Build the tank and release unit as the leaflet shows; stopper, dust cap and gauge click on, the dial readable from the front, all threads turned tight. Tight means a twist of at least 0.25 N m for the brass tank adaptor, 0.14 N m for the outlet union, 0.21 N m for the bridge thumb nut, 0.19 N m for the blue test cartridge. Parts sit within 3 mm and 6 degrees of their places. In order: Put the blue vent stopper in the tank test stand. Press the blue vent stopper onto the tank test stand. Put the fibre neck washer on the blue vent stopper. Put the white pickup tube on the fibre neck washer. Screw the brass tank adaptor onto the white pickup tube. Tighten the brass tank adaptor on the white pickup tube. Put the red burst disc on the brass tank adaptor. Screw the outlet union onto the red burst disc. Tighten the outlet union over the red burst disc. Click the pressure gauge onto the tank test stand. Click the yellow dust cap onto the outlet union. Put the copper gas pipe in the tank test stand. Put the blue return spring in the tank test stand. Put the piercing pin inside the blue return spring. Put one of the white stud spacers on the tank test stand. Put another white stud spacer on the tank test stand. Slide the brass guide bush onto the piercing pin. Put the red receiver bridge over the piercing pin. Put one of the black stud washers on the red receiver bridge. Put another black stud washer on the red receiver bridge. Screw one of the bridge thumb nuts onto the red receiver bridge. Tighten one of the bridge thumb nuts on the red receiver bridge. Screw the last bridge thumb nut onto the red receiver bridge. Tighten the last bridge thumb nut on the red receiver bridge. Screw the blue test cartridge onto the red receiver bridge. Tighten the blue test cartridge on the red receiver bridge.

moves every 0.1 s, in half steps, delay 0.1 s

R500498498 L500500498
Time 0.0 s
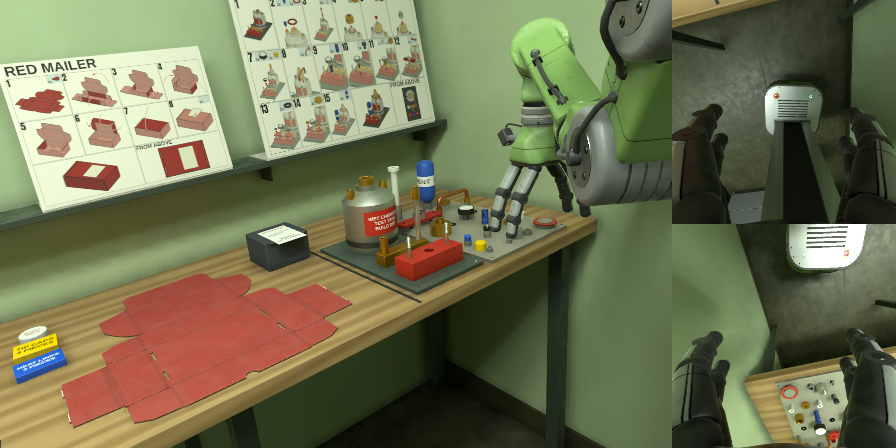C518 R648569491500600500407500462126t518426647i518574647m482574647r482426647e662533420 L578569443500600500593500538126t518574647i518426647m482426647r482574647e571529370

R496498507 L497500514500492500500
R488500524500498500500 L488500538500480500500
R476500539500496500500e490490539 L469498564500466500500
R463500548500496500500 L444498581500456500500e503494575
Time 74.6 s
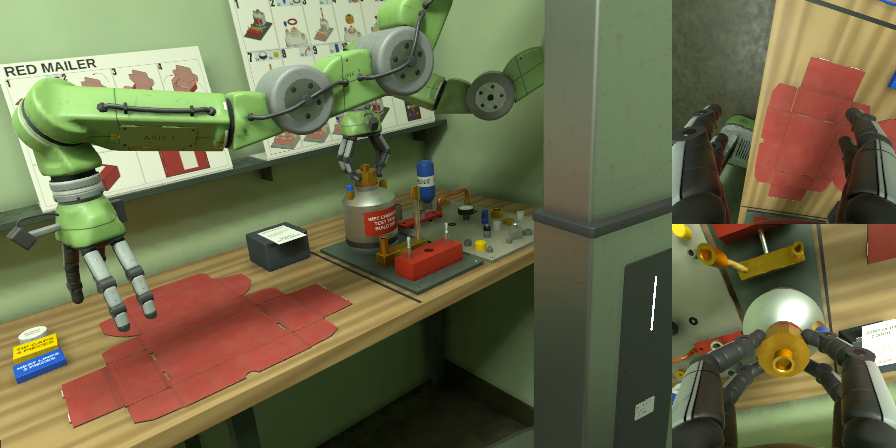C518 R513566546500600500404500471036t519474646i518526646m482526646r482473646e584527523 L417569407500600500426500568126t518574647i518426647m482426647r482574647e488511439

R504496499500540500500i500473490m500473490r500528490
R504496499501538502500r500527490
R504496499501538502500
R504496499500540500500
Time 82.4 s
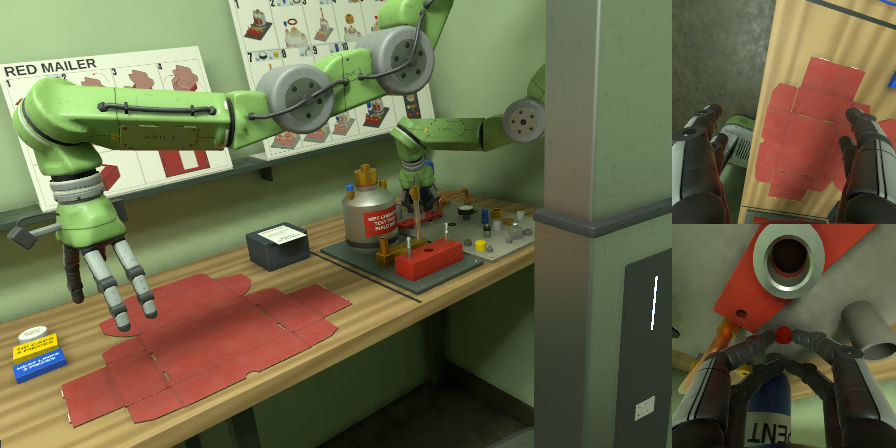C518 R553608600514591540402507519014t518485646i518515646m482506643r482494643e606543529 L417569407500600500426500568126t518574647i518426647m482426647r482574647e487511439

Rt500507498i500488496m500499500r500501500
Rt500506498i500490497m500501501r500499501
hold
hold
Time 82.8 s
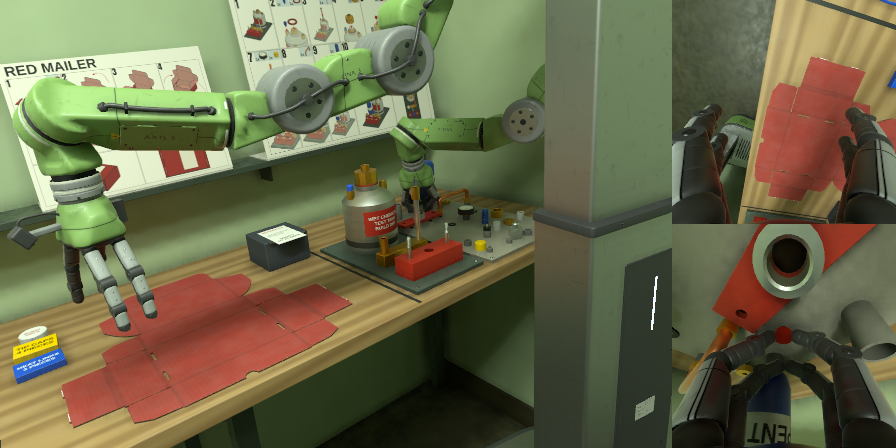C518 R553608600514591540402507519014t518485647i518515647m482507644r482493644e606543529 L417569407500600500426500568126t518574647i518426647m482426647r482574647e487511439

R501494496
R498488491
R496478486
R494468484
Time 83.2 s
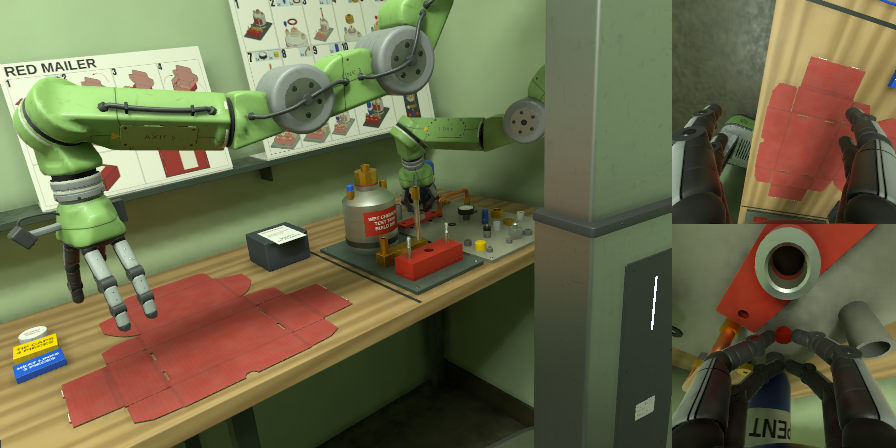C518 R552606599514591540402507519014t518485647i518515647m482508644r482493644e606543528 L417569407500600500426500568126t518574647i518426647m482426647r482574647e487511439

R492458479
R489448474
R482436470498494499500t500508497i500488495m500497498r500503498
R473428463496486499500t500509496i500486494m500496497r500505497
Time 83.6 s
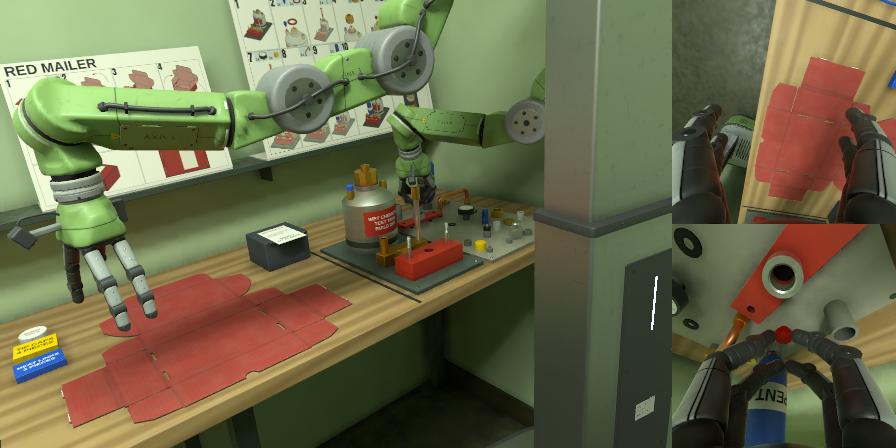C518 R550595594513591540402507517014t518485647i518515647m482507644r482493644e606543526 L417569407500600500426500568126t518574647i518426647m482426647r482574647e487511439

R456420445497476497500t500511496i500484493m500494497r500506497
R442416427497470497500t500512495i500482492m500493497r500507497
R432410418498466499500t500513494i500480491m500491496r500509496
R431410417497464503500t500514494m500490496r500510495
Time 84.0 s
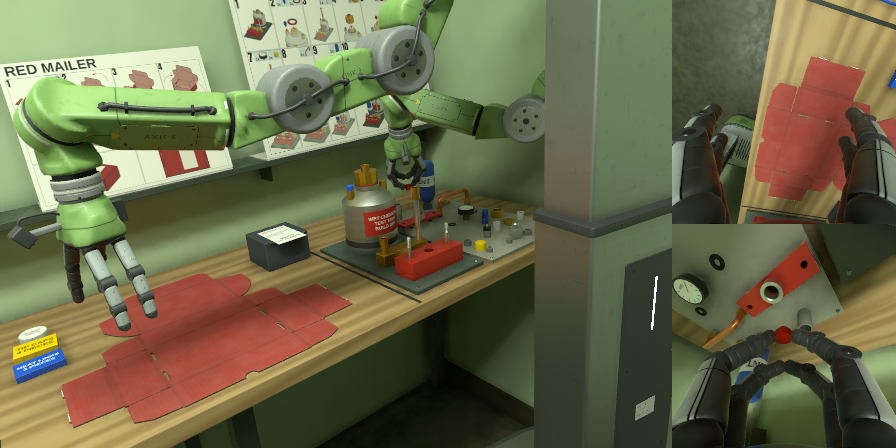C518 R538578581506591540400507497013t518485646i518514646m482506643r482494643e602541523 L417569407500600500426500568126t518574647i518426647m482426647r482574647e487511439

R432412418497462503500
R432410418499462504500i500479491
R433414416501462502500
R434420414501464502500
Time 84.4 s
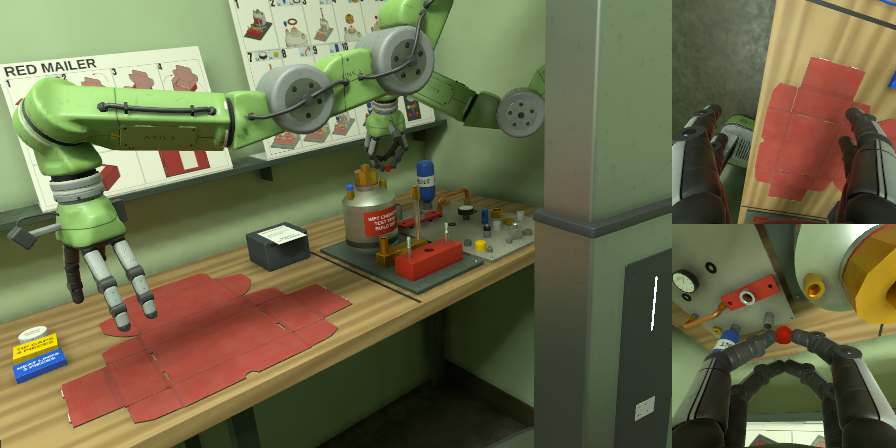C518 R524561563493591540404505471013t518485646i518514647m482506643r482494643e596536518 L417569407500600500426500568126t518574647i518426647m482426647r482574647e487511439

R440438420502468501500
R449456431502472499500t500511496i500482493m500494497r500506497
R466486453501482498500t500510496i500484493m500495498r500505498
R483508474501490498500t500506498i500490496m500501500r500499500
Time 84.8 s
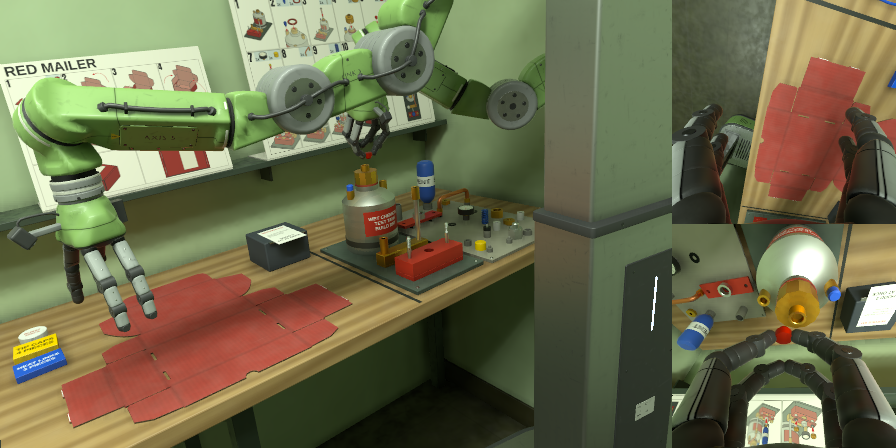C518 R513552549486591539412506453014t518485646i518515647m482506643r482494643e589531514 L417569407500600500426500568126t518574647i518426647m482426647r482574647e488511439

R496514491i500489496
Ri500490496
hold
hold
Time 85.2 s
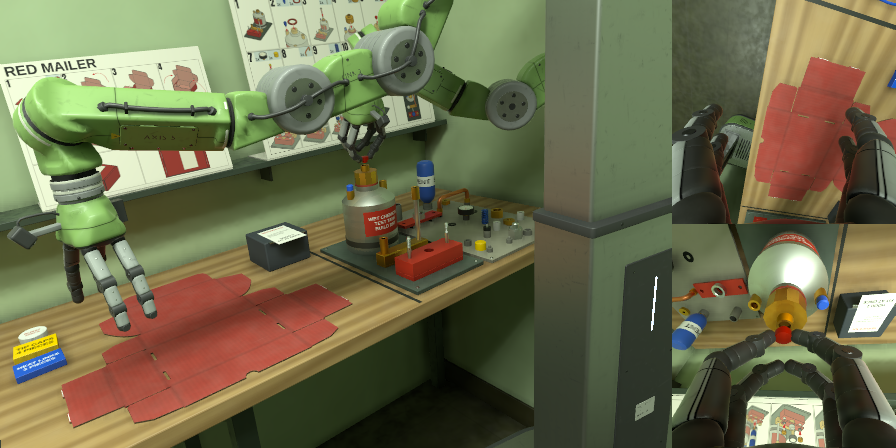C518 R512553548485591539413507452014t518485647i518515647m482507643r482493643e589532514 L417569407500600500426500568126t518574647i518426647m482426647r482574647e488511439

hold
R500500500
hold
R502504501
R504508501
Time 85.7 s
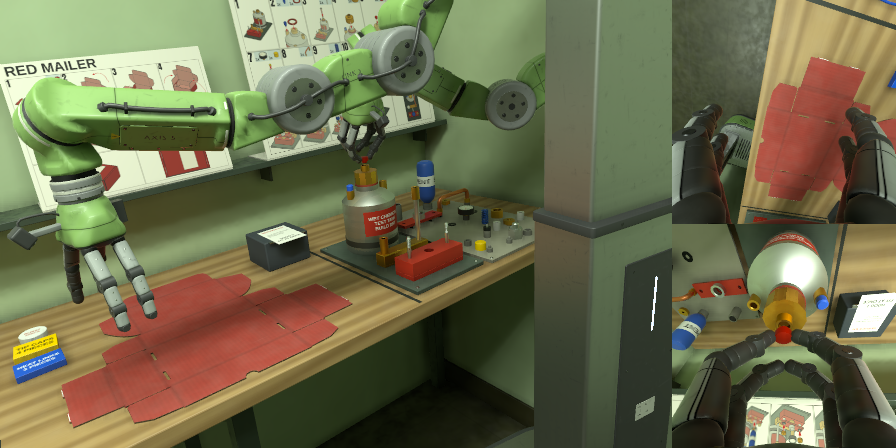C518 R511554548486591539413507452014t518485647i518515647m482507643r482493643e589532514 L417569407500600500426500568126t518574647i518426647m482426647r482574647e488511439

R504510499
R502510499
R502508499
R502506499
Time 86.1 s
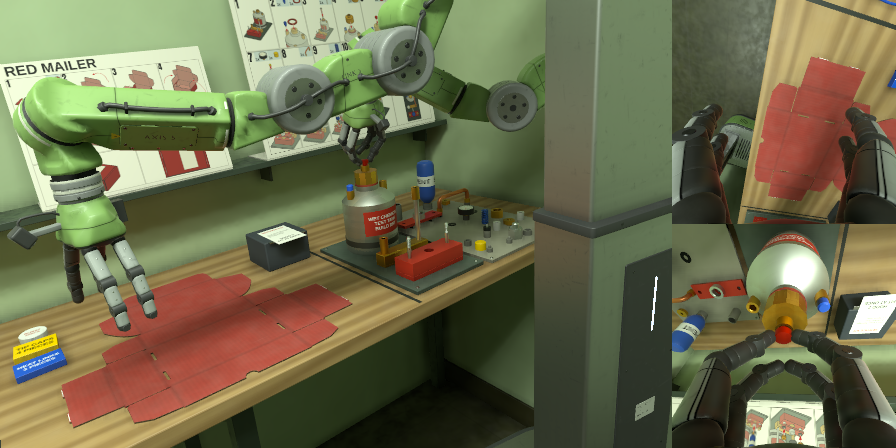C518 R512556548486591539413507452014t518485647i518515647m482507643r482493643e590533514 L417569407500600500426500568126t518574647i518426647m482426647r482574647e488511439

hold
hold
hold
Rt500504499i500494498
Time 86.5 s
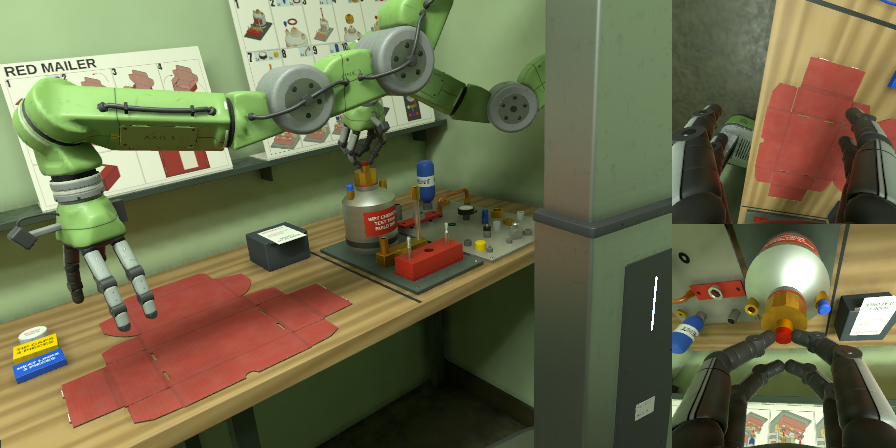C518 R512557548486591539413507452014t518485647i518515647m482507643r482493643e590533513 L417569407500600500426500568126t518574647i518426647m482426647r482574647e488511439

R502498499500498500500t500501500i500499500
Rt500499500i500501500m500501500r500499500
R504498499500498500500t500499500i500501500m500502500r500498500
Rt500498499i500502499m500503500r500497500
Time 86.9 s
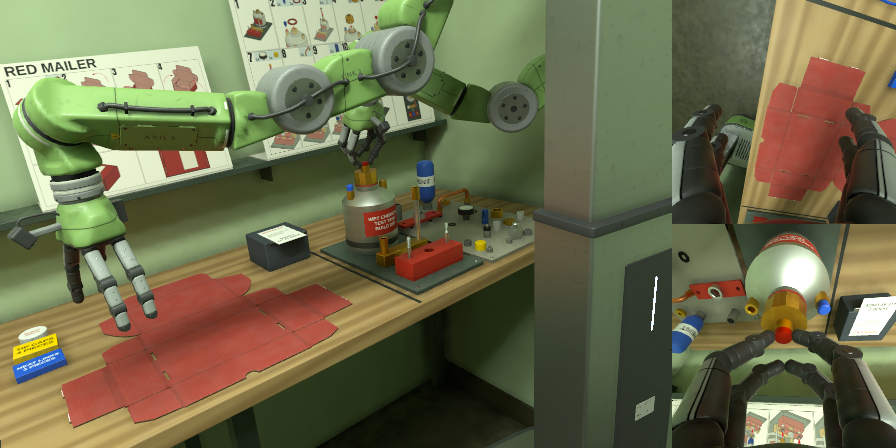C518 R511557548485591539413507451017t518483647i518516647m482508643r482492643e590533514 L417569407500600500426500568126t518574647i518426647m482426647r482574647e488511439

R502498499500498500500t500497499i500502499m500503500r500497500
Rt500495500i500505500m500508502r500492502
R504494499m500509502r500491502
R509478498501496498500t500498500m500509502r500491502
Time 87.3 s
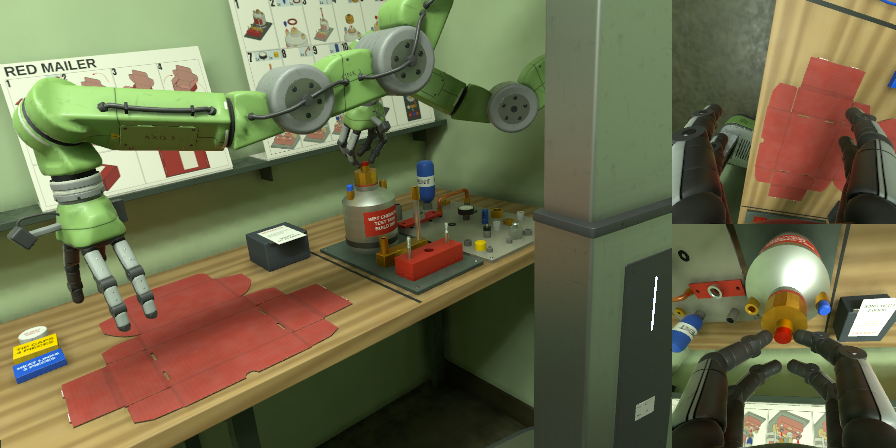C518 R512557548485591539414507450025t518479647i518520646m482514644r482486644e590533514 L417569407500600500426500568126t518574647i518426647m482426647r482574647e488511439

R520466495501492496500r500494502
R551474488499478489500m500504501
R583498479497464482500r500498501
R607520477496454478500
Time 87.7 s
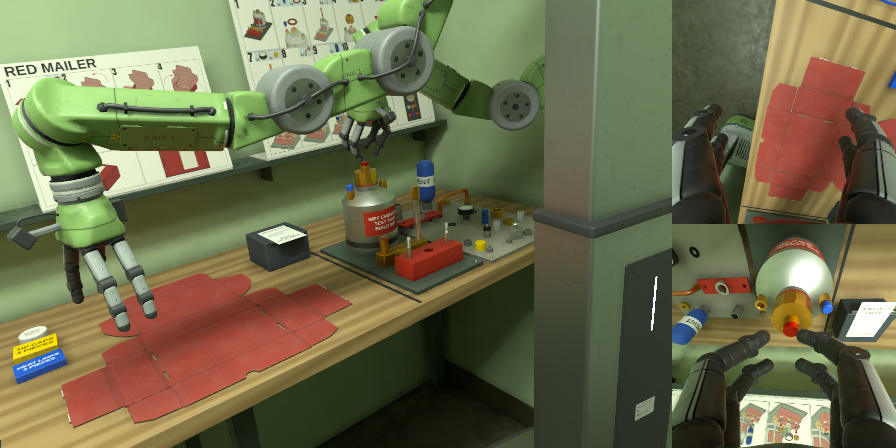C518 R518552547485592537420511441028t518478646i518522647m482521646r482479647e596533513 L417569407500600500426500568126t518574647i518426647m482426647r482574647e488511439

R617536478495450476500
R618550481491448474500
R616558482488448476500e604510487 Le496500499
R611562485486450477500
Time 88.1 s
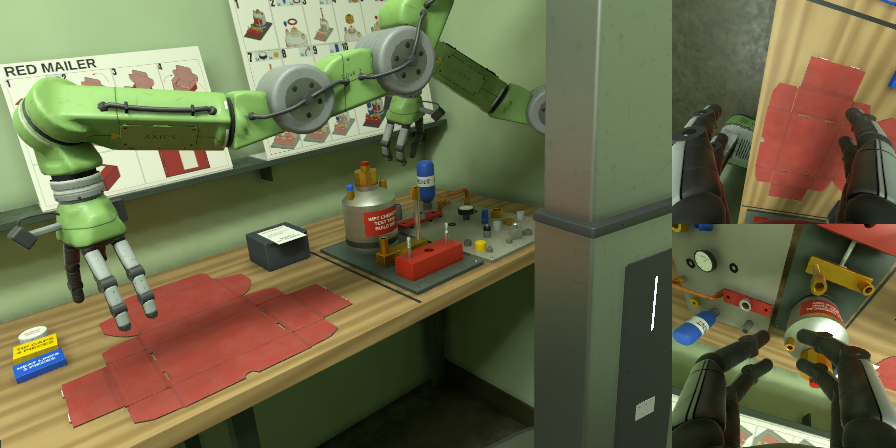C518 R541560542488595528448518416028t518478646i518522647m482522646r482479647e618538511 L418569407500600500426500568126t518574647i518426647m482426647r482574647e487511439

R610566486485450479500
R612568489485450481500
R611564491486448483500
R611564491486448485500
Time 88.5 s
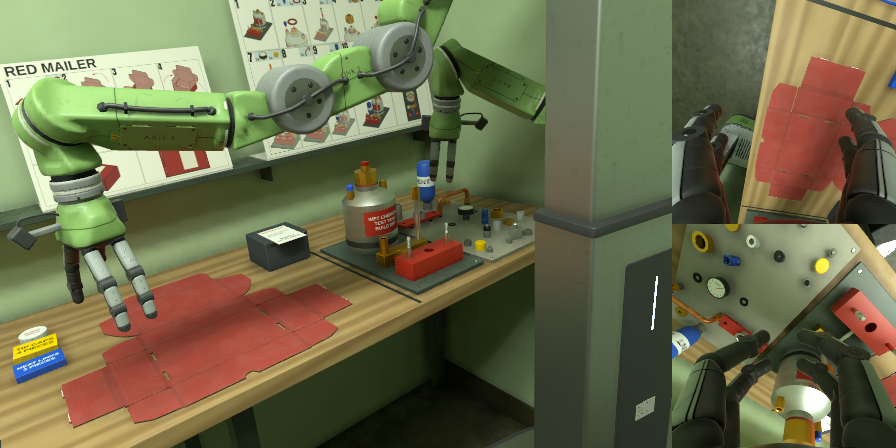C518 R564573539493599515484514402028t518478646i518522647m482522646r482479647e638540506 L417569407500600500426500568126t518574647i518426647m482426647r482574647e487511439

R612562489487448488500
R612562487488448490500
R608562486490450493500
R592558485492458493500
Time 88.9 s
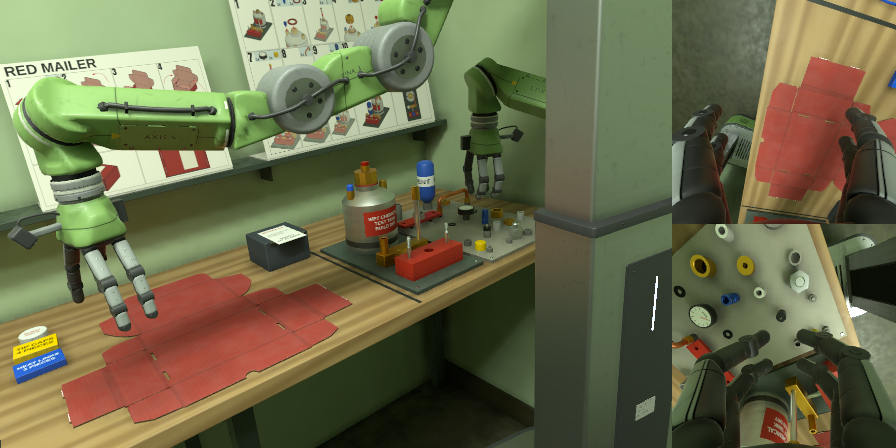C518 R586586537497600504522504403028t518478646i518522647m482522646r482479647e655539495 L417569407500600500426500568126t518574647i518426647m482426647r482574647e487511439

R570554487495468494500
R543546494499480498500
R521538500500490500500
R506522502
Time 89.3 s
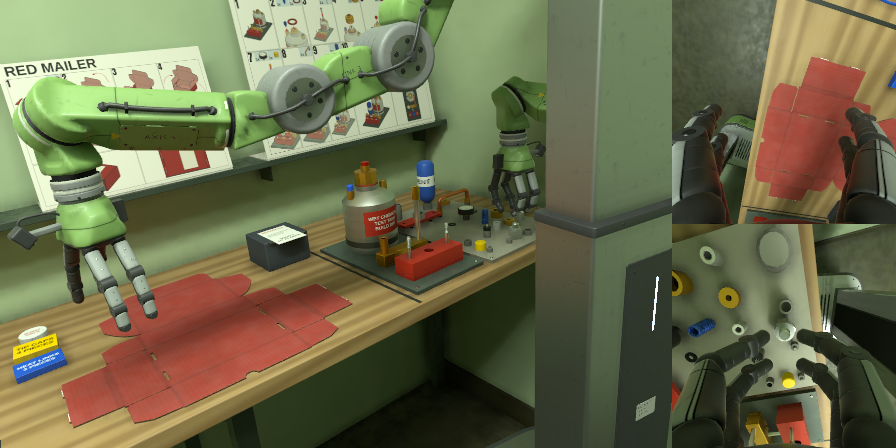C518 R599596535499600500542500409028t518478646i518522647m482522646r482479647e660538487 L417569407500600500426500568126t518574647i518426647m482426647r482574647e487511439

hold
hold
hold
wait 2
R501502502
